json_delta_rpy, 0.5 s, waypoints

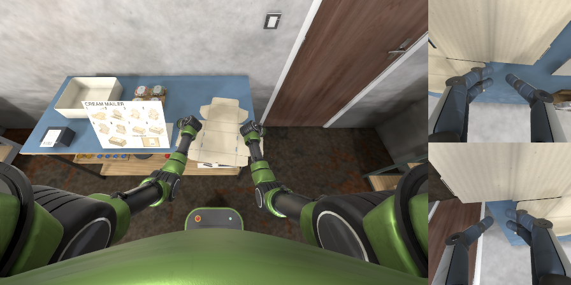R 641 -265 832, 54 -7 -84, 14 99 0, 20, tips 0 -19 145, 12 17 147, -12 18 147. L 685 166 837, 54 -6 -84, 11 99 0, 20, tips 0 19 146, 12 -18 147, -12 -18 146. Base. Head 0 62. Camera 100 0 1696, 47 0 -88, 0 -100 0

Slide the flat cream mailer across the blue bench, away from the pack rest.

{"right": {"position": {"x": 0.8, "y": -1.1, "z": -11.7}, "rotation": {"roll": -0.1, "pitch": 0.0, "yaw": -0.5}, "thumb": {"thumb_x": 0.0, "thumb_y": -0.2, "thumb_z": 0.4}, "index": {"index_x": 0.0, "index_y": 0.9, "index_z": 0.0}, "middle": {"middle_x": 0.0, "middle_y": 0.4, "middle_z": 0.1}}, "left": {"position": {"x": 20.2, "y": 3.7, "z": -16.7}, "rotation": {"roll": 0.0, "pitch": -0.4, "yaw": -2.0}, "thumb": {"thumb_x": 0.0, "thumb_y": 0.3, "thumb_z": 0.1}, "index": {"index_x": 0.0, "index_y": 0.5, "index_z": 0.2}, "middle": {"middle_x": 0.0, "middle_y": -0.3, "middle_z": 0.1}}, "base": {"forward": 0.0, "left": 0.1, "turn_left": 0.0}}
